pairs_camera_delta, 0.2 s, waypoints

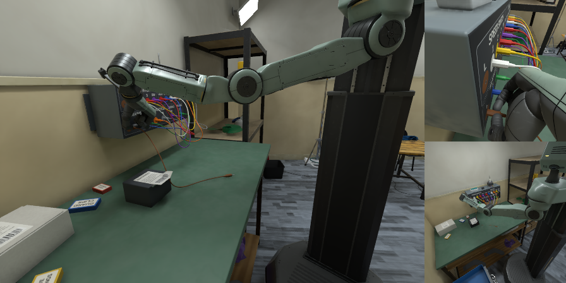R -308 -47 734, -46 80 39, 47 -15 87, 0, tips 19 44 128, 24 67 132, 8 54 75, -14 52 68. Base. Camera 1173, -3 -96 -28

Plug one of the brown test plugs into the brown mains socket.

position x=+0 y=+1 z=+1 rotation rx=+0.0 ry=-0.4 rz=-0.2 thumb thumb_x=+7 thumb_y=+25 thumb_z=-15 index index_x=+6 index_y=-25 index_z=-18 middle middle_x=+0 middle_y=+0 middle_z=+0 ring ring_x=+0 ring_y=+0 ring_z=-1
